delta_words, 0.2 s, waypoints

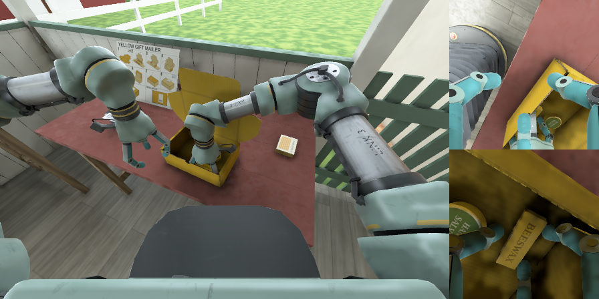R -61 495 330, 0 100 0, -45 0 -89, 53, tips 0 -36 146, 29 17 146, -30 17 146. L -227 365 300, 0 100 0, -57 0 82, 64, tips 0 40 147, 34 -20 147, -35 -20 147. Base. Head 0 49. Camera 513, 0 75 66, 100 0 0

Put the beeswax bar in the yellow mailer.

R down 2 near 1 open 11t500500501i509503501m494503501 L right 0t500500500i500500500m500499500 B500500500 E500499
